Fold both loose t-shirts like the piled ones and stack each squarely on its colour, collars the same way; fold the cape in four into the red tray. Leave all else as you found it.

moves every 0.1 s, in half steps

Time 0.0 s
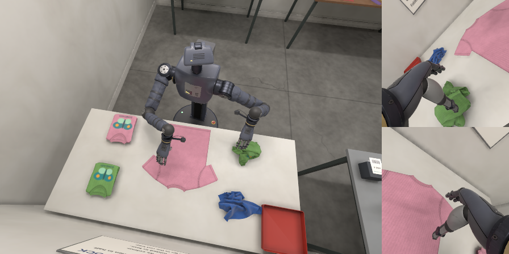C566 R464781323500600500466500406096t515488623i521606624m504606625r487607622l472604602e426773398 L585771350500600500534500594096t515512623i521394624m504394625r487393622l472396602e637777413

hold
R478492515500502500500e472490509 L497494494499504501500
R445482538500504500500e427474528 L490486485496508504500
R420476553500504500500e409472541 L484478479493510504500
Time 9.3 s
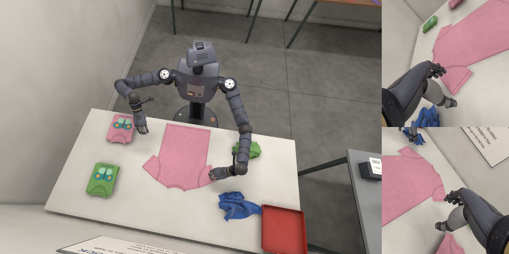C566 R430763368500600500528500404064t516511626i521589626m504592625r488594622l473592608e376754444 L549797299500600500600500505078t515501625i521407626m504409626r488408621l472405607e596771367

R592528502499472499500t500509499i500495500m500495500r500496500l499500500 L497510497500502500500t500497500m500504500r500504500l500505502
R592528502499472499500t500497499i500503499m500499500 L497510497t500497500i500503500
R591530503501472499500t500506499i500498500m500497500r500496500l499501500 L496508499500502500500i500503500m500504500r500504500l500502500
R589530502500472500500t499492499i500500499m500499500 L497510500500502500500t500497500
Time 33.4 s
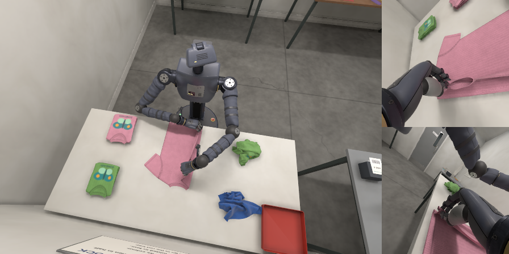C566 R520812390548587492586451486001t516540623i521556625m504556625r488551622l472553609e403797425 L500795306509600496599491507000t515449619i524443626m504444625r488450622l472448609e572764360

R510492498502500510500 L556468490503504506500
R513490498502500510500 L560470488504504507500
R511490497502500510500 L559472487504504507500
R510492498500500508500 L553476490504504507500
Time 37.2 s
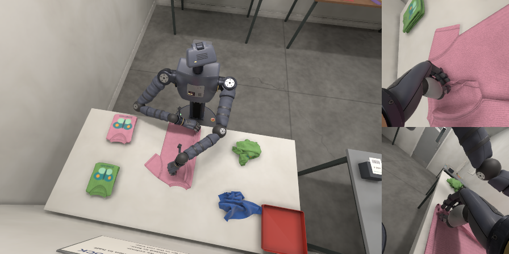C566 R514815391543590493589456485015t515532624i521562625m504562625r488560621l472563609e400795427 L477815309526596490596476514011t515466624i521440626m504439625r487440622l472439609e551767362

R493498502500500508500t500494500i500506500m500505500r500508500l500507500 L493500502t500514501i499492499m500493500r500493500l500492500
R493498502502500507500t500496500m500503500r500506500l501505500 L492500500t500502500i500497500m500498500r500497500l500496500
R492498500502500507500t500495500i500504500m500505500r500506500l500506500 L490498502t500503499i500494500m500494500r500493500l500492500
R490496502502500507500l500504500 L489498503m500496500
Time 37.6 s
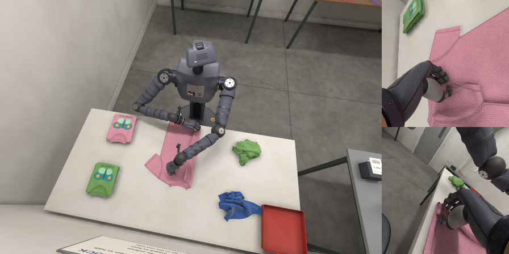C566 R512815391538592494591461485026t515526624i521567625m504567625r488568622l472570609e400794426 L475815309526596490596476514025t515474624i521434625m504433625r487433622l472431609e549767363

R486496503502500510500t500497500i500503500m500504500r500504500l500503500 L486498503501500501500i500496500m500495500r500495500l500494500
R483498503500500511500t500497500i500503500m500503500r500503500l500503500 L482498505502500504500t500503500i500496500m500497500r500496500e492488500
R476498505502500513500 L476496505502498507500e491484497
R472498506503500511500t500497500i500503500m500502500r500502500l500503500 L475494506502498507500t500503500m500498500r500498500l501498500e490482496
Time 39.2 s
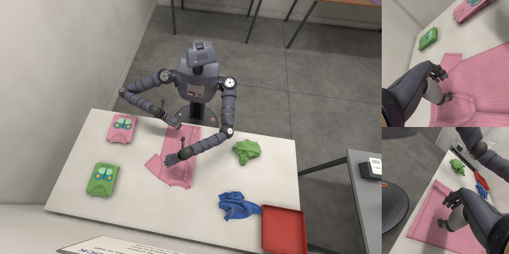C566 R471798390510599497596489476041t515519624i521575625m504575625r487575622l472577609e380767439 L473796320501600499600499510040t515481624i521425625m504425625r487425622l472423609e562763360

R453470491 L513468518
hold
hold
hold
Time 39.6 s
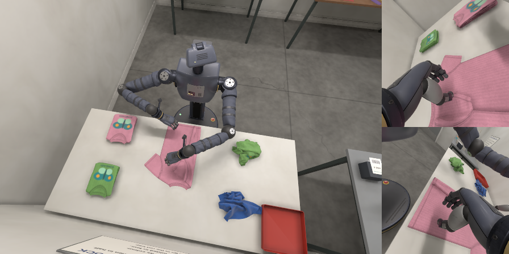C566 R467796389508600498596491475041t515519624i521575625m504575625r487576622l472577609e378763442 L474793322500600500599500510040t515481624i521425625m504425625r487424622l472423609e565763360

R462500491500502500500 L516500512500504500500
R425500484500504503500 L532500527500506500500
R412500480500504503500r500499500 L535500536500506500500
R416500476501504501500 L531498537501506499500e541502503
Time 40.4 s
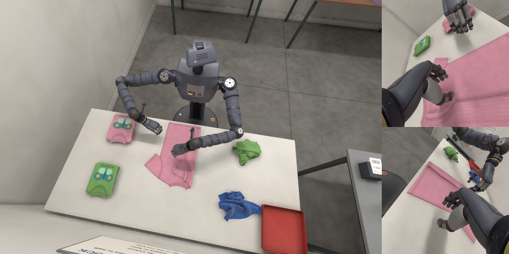C566 R437796378506600498595493469040t515520624i521575625m504575625r487575622l472577609e376756454 L485793337500600500600500501040t515481624i521425625m504425625r487425622l472423609e579766361

R455500452500504503500 L520500549501506499500
R466500446500504503500e506512462 L517500552501506499500i500499500l500501500
R473502439m500499500 L509502558500508500500t500496500i500502500m500501500
R478504433m500499500r500499500 L502506565500508500500t500499500r500501500
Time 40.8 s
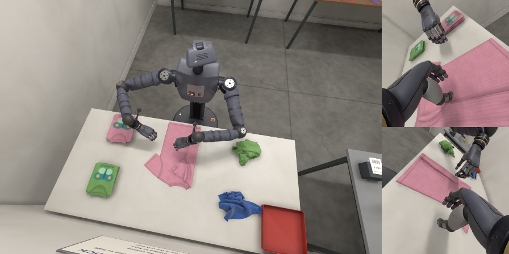C566 R430796365505600498594494467039t515520624i521574625m504574625r487575622l472577609e377759446 L487793349500600499600500496038t515479624i521426625m504426625r487425622l472423609e585768363

R482506426501500501500t501505500i500498500 L487510575501508499500t500497500i500502500m500501500l500501500
R482510420t500501500i499500500l500499500 L473514584501508499500t500501500i500499500
R485512417t500505500i500498500m500499500 L462516590501508501500t500497500i500501500m500501500
R486514418t500499500i500499500r500499500 L455520595501508501500t500502500i500499500m500501500r500501500l500501500
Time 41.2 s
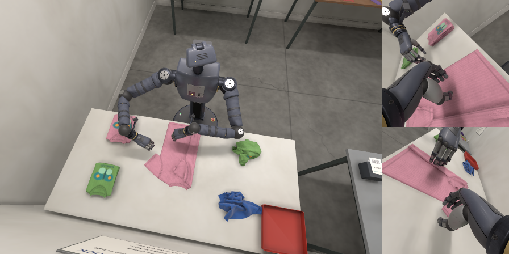C566 R426798348505600499594495467035t515523624i521573625m504574625r487574622l472576609e382765430 L481797367500600500600500490036t515478624i521427625m504427625r487426622l472424609e582772363

R489516421500502503500 L452522592500508500500t500497500i500502500e452512499
R491518425 L452524586500506500500t500500501i500501500
R495520435 L456524576500506500500t500497500m500501500
R500520445497500503500 L461526568500508500500t500501500m500501500
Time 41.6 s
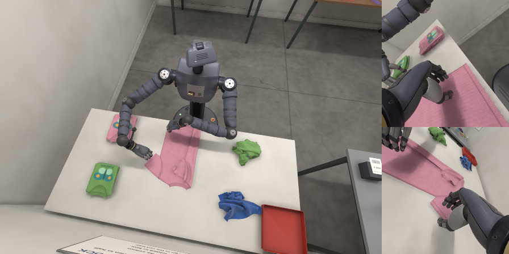C566 R424802333504600500594496466036t515521624i521572625m504573625r487573622l472576609e390767416 L471802385500600500599500485034t515477624i521428625m504428625r487427622l472425609e571775363

R506524453 L466528559m499500500
R510530457 L470532552501502501500m500499500
R513534463500500500500 L474536545
R516536466 L476538538500500503500
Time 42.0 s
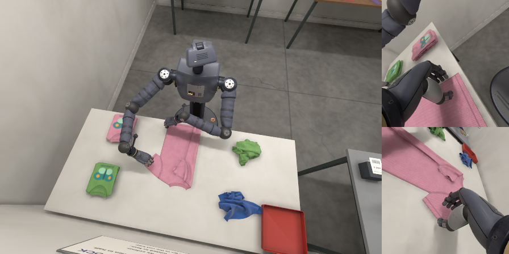C566 R426809324504600499594496467036t515521624i521572625m504573625r487573622l472576609e397768407 L465809396500600500599500483035t515478624i521428625m504428625r487427622l472425609e563780366

R512536473 L480536530
R509532481 L486532520500500503500
R504526493 L493524510
R501520499 L500520503
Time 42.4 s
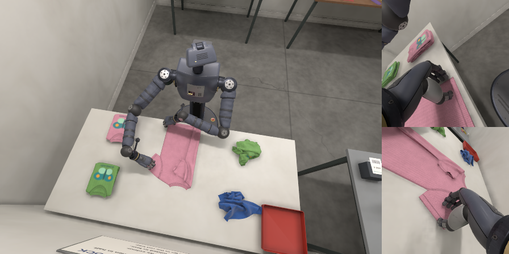C566 R428816320503600499594497467036t515521624i521572625m504573625r487573622l472576609e402770404 L462816400498600500599502483035t515478624i521428625m504428625r487427622l472425609e560785368

R500514500 L501514499
R500510500 L501512499
R501506501
R501504501 L500504500
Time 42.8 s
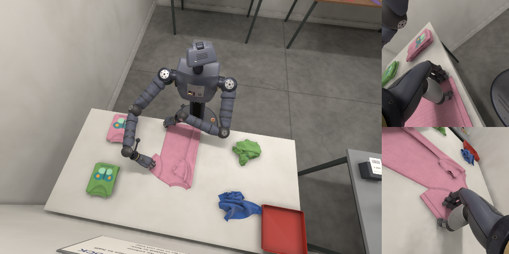C566 R428817320503600499594496467036t515521624i521572625m504573625r487573622l472576609e402771404 L462817400498600500599502483035t515478624i521428625m504428625r487427622l472425609e561786369

R500504500
Lt500500501
Rr500497500l501497500 Lt500498500i500502500m500502500r500502500l500502500
R501504499t500504500i500498500m500499500r500494500l501494500 L501504499t500497500i500501500m500501500r500506500l500506500
R504504498t501509498i500496499m500498499 L504504498i500502500m500503500r500503500l500503500
Rt501512498i500494499m500497499 L504504498i501500500m500501500r500504500l500505500
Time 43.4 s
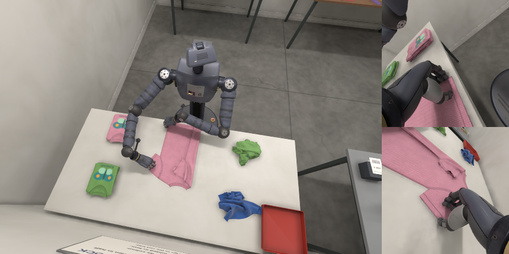C566 R428817320503600499594497467032t515524624i521571625m504572625r488568622l473571609e402771403 L463817400498600500599502483032t515477624i521429625m504429625r487431622l472429609e561786369

R504504498t501510498i500495499m500497499r500498500l500497500e499496499 L504504498t501494499i500503500m500502500
R504502498i500496500m500497500 L504504498t501490498i500505499m500502499r500503500
R504500498t500504499m500497500r500498500l500497500 L506504500t501490498m500503499
R504500498i500497500m500497500r500497500 L506502500t501492498i500504499r500502500l500502500
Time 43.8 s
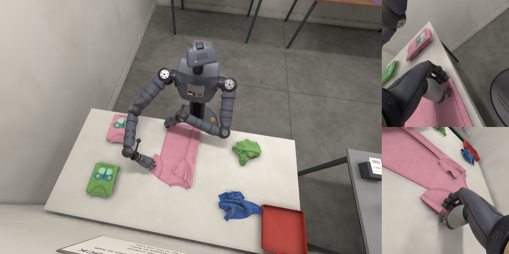C566 R429818320503600499594497467018t516534622i521565624m504568624r488566622l473568610e402771403 L464817399498600500599502484021t515469622i521434624m504432625r487434622l472432609e562786369

R504500498t500503500i500497500l500497500 L506502500i500503500m500502500r500502500
R504500498m500498500r500497500 L504500498t500497500m500502500r500502500l500502500
R504500498t500502500i500498499m500498500l500497500 L504500498i500502500r500502500l501502500
R504500498t500503499i500498499m500497500r500497500 L504500498t500498500i500502500m500502500r500502500
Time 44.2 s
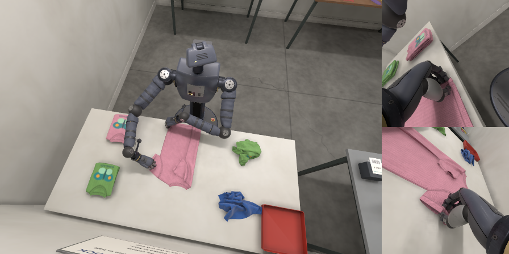C566 R430818320503600499594496467012t516537622i521562624m504566624r488563622l473565610e403771403 L465818399498600500599502483014t516464622i521437624m504434624r487436622l472434609e563786369

R504500498i500498499l500498500 L506502500t500497500i500502500m500503500r500503500l500503500
R504500498t500502500i500498500 Li500502500
R504500498l500499500 L504500498t500497500i500502500r500502500l500502500
R504500498t500501500m500499500r500499500l500499500 L504500498i500503500m500502500r500502500l500502500
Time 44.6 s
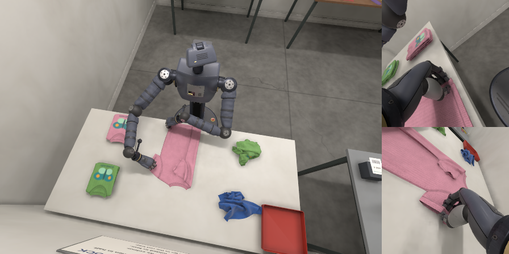C566 R431818319503600499594496467007t516539621i521560624m504563624r488561622l473563609e403771403 L465818399498600500599502483009t515462622i521438624m504437624r487439622l472437609e564786369

R504500498t500502500i500499500l500498500 L506502500t500498500m500502500r500502500l500502500
R504500498i500499500m500499500r500498500 L506502500t500498500i500503500m500503500r500503500l500502500
R504500498i500498500m500499500 Lt500497499i500503499l500502500
Rt500502500m500498500r500498500l500499500 Li500503499m500503499r500502500l500502500
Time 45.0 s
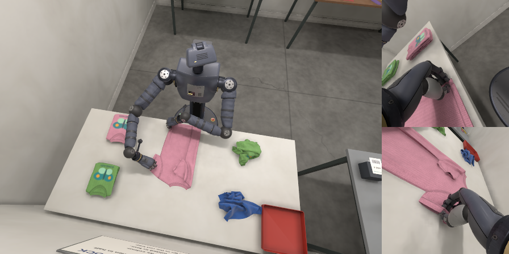C566 R432818319503600499594496467005t516540622i521559624m504562624r488559622l473561609e403771402 L466818399498600500599502483005t515460622i521441625m504439624r487441622l472439609e565786369

Rl500499500 Lt501497499i500503499m500502500r500502500l500502500
Ri500498500l500498500
Rt500502499m500499500r500499500
Rm500498500r500498500l500498500
Rt500503499i499498499 Lt500496499i500503499r500501500l500501500
Lm500501499
hold
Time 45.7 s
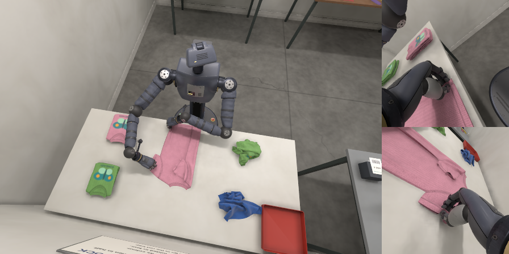C566 R432818319503600499594496467001t516542621i520558624m504559624r488556622l472558609e403771402 L466818399498600500599502483003t515460622i521441624m504441624r487444622l472442609e565786369

Ri500497500
R503498500 L503500500m500501500
R510482498500500503500 L506494500500500503500
R520464497502500504500m500499500r500499500l500499500 L507488498500500506500
R527454495502500504500t500503499i500497499 L507486498502500507500
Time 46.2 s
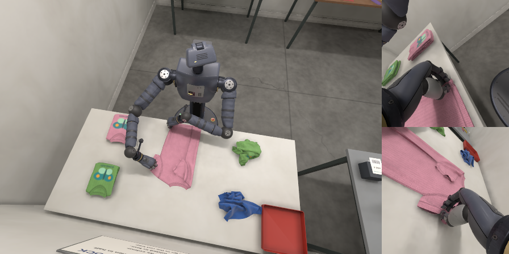C566 R435813318502600499594498467001t516542622i521557625m504558624r488556622l472558609e403770401 L467816399496600500599504483003t515460622i521441624m504441624r487444622l472442609e567786369

R530456495502500504500 L508486500502500507500
R530460495m500499500 L508486500502500507500
R531462496501500501500 L510486498502500507500
R532462495500500503500 L513488498
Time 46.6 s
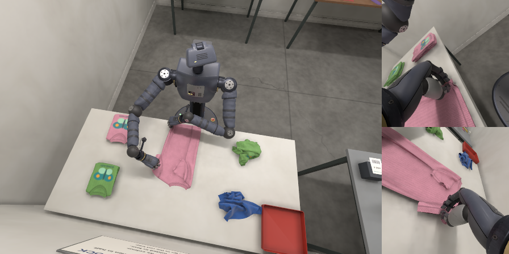C566 R441804317499600500594501467001t516542622i521557624m504558624r488555622l472557609e405766399 L469813398490600502598510483003t515460622i521441624m504441624r487444622l472442609e571786369

R535462495500500503500l500499500 L514488500502500504500
R537464493501500501500t500504499 L513488498502500507500
R537466493501500501500r500499500e512478484 L514488500502500507500
R538468492 L516490498500500506500
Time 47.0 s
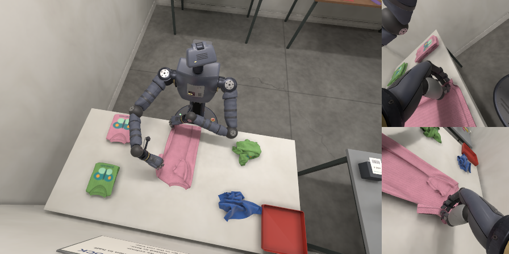C566 R449796316498600501594502466000t516542622i521557624m504558624r488555622l472556609e407762396 L472811398486599502598514484003t515460622i521441624m504441624r487444622l472442609e575786369

R541466492500500503500m500499500 L516490498500500506500
R542468493i500496499 L517490497500500506500
R544470492500500503500 L518490498502500507500
R545472493 L521492498502500507500
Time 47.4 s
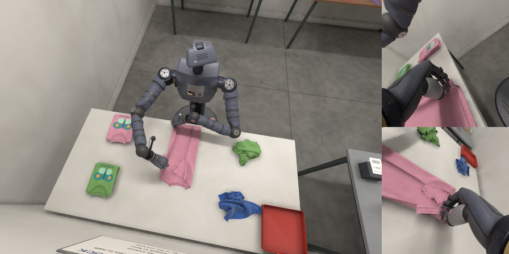C566 R458790314496600501594504466000t516542622i521557625m504557624r488554622l472556609e412759392 L475808398481598503597519484003t515460622i521441624m504441624r487444622l472442609e581786370

R544474492501500501500t500504499m500499500r500499500l500499500 L518494498502500504500
R527484495 L511496500
hold
Rt500505499i500495499
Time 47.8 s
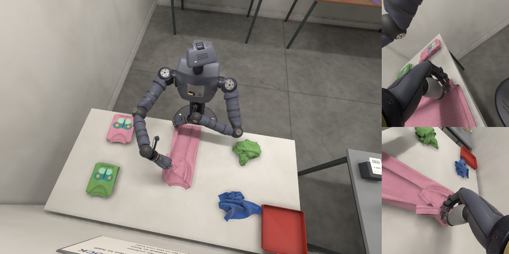C566 R463787313495600502594505467000t516542622i521557625m504557624r488553622l472555609e415756389 L478808397480598503597520484003t515460622i521441624m504441624r487444622l472442609e585786371

hold
Rm500498499
Rt500506498r500499500l500499500
Ri499494498r500498500l500498500
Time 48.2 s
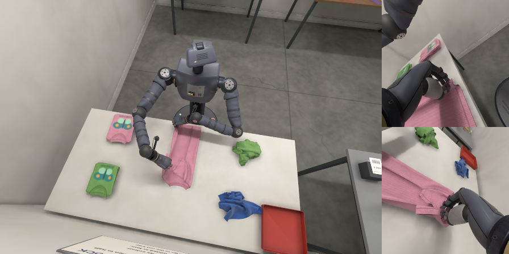C566 R463787313495600502594505467000t516542623i521556625m504556624r488553622l472555609e415757389 L478808397480598503597520484003t515460622i521441624m504441624r487444622l472442609e585786371

Rm500498500
R503500500
R516504498500500503500 L504500498500500503500
R530508495499502504500 L510500498500500506500
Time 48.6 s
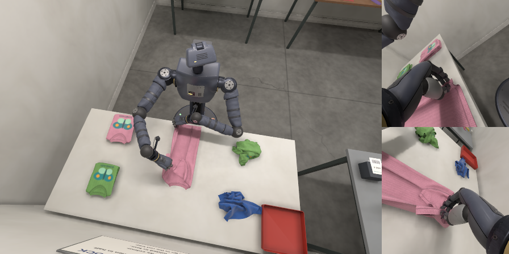C566 R464788313494600502594506466000t515542623i521556625m504556625r488551622l472553609e416757388 L478808397479598503596521484003t515459622i521441624m504441624r487444622l472442609e585786371

R537512493497502506500t500505498i500495498 L513500498500500506500
R537516493499502507500t500504499 L513502498502500504500
R534516493500502506500t500503499 L511502500502500504500
R534518493499504504500i500496499 L510504498502500504500
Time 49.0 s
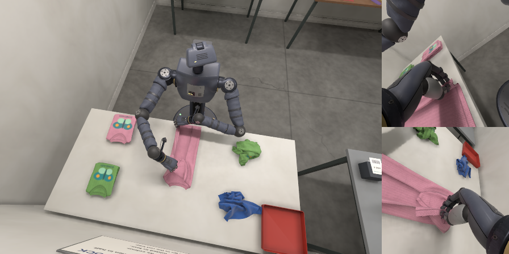C566 R472791311490599501593510465000t515542623i521556625m504555625r488551622l472553609e421757386 L480808397475597504596525484003t515459622i521441624m504441624r487444622l472442609e590787373

R534520493499504504500 L511504497502500504500
R534522493499502504500 L513504498502500504500
R531522493499502504500t500503499e518500492 L511504500500500506500
R531524493499502507500t500502500 L511504500500500506500
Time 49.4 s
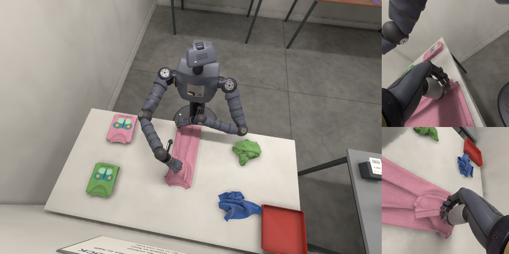C566 R479796310486599501592513463000t515541623i521556625m504555625r488551622l472553609e425758384 L483809396472596505595529484003t515459622i521441624m504441624r487444622l472442609e595788375

R531524493499502507500i499497499 L511506500
R532526495499502507500t500502500 L511508500500500503500
R530530495499504507500t500501499r500499500l500499500 L511510500500500503500
R530532495499504507500t500501500i500498500m500500501 L511512500502500504500
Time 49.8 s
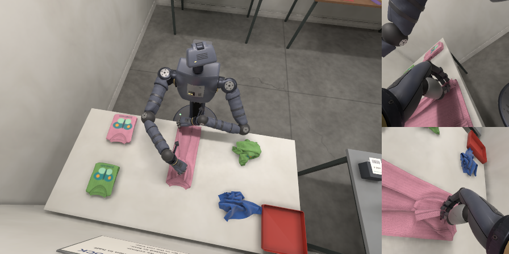C566 R485802309481598501590518460000t515541623i521555625m504555624r488551622l472553609e431759382 L485811396470595505594531484003t515459622i521441624m504441624r487444622l472442609e599788377

R530536495499502507500t501500500 L511514500
R528538494499502507500 L510514498500500503500
R528542494500504508500r500499500l500499500 L510516498500500503500
R527540495499504507500t500501500 L510516498502500504500
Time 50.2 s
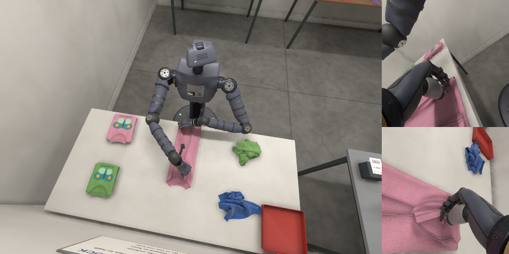C566 R491811307475597501588523458000t515540624i521555626m504555626r488550622l472552609e438761381 L487814396467594505593533485003t515459622i521441624m504441624r487444622l472442609e603789380

R518526498499502504500 L508510500
L503504500
Rt500501500
hold
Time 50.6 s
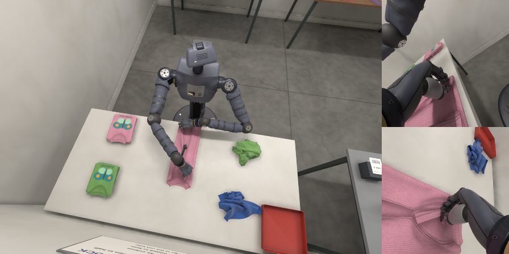C566 R493813307474597501587524458000t515539624i521555626m504555626r488550622l472552609e440763380 L488815396466594506593534485003t515459622i521441624m504441624r487444622l472442609e605789381

hold
R500500500m500499500r500499500
hold
hold
R496500502498500496500t500499500i500500499m500501500r500502500l500502500 L499500501499500499500
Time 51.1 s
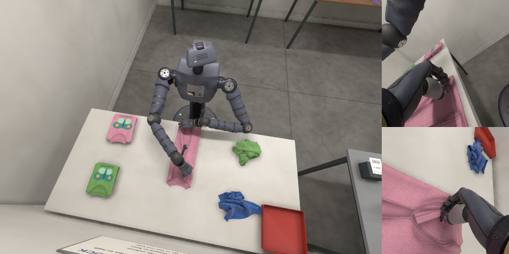C566 R493813307474597501588524458000t515539624i521555626m504554626r488549622l472552609e440763380 L488815396466594506593534485003t515459622i521441624m504441624r487444622l472442609e605789381

R494498503498500490500t500498500i500502500m500502500r500507500l500506500
R493498502497500486500t500494500i500506500m500506500r500511500l500509500 L501500501500500497500
R494498503495500487500t500496500i500504501m500504500l501506500 L503500500500500494500
R494498503495500487500t500493500i500507500m500507500r500510500l500509500 Lt500499500i500502500r500499500l500499500
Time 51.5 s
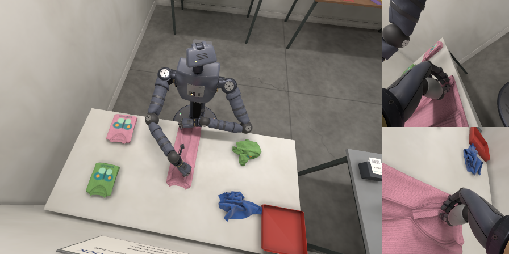C566 R492813307482598498589516457008t515535624i521559625m504559626r488558621l472559609e435765382 L488815396469595505594532484003t515459622i521441624m504441624r487444622l472442609e604789380

R496498502497500486500t500497500i500503500m500503500r500504500l500505500 L501498501500500497500t500506502i500498501m500498501r500495500l500495500
R494500503497500486500t500493500i500507500m500506500r500507500l500508500 L503500500500500497500t500510502i500496501m500496501r500493500l500493500
R497500503495500487500t500497500i500503500m500502500r500502500l500503500 L503500500500500497500t500511502i500494501m500494501r500492500l500492500
R497500503495500487500t500493500i500506500m500506500r500506500l500507500e479510511 L504500498498500496500t500508501r500494500
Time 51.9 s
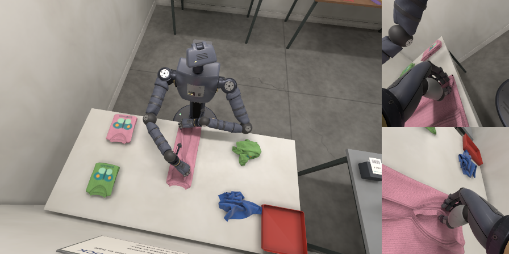C566 R491812308492600495590505457020t515529624i521565626m504564626r488565622l472567609e431768385 L489815396471595505594530484015t515468624i521438625m504437625r487438622l472436609e603789380

R497498503495500487500t500497500i500502500m500503500r500502500l500503500 L504498498i500496500m500497500r500496500l500496500
R496498502495500487500t500494500i500506500m500507500r500506500l500507500 L504498498500500497500t500503500i500497500m500497500r500497500l501497500
R499500501497500489500t500497500i500503500m500503500r500503500l500502500 L506498500500500497500t500503500i500497500m500497500r500497500l501497500
R500502503498500487500t500494500i500506500m500506500r500506500l500506500 L506498500498500496500t500504500i500497500m500497500r500497500l500497500
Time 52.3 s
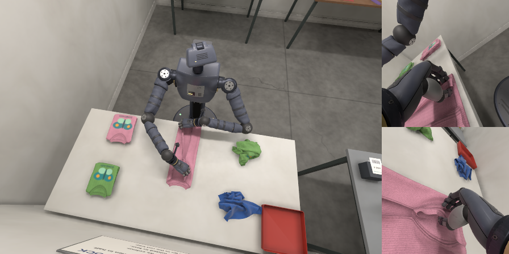C566 R491812308501600492590496457031t515524624i521570626m504570626r488570622l472573610e427771387 L490815395473596505595527484024t515473624i521433625m504433625r487433622l473431609e604788379

R500500503497500486500t500497500i500503500m500502500r500503500l500502500 L507500498498500496500i500497500m500497500r500497500l500497500
R506500500497498489500t500496500i500504500m500504500r500504500l500504500 L508500500500500494500
R516500498500498492500 L513498501498500493500t500502500i500498500m500498500r500498500l500498500
R528500494501498493500 L517498499498500493500
